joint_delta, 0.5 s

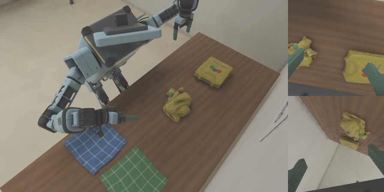R joints 73 66 -7 111 117 -76 108, 492 -302 1051, 36 80 -48, -81 1 -59, 110. L joints 169 61 -88 115 -51 115 -122, 351 298 1132, 5 -1 -100, 9 100 -1, 110. Torso joints 315. Base. Camera 879 -669 1903, -39 47 -79, 74 67 4

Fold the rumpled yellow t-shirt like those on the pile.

R701293284450477459466500 L499501500501499499500500
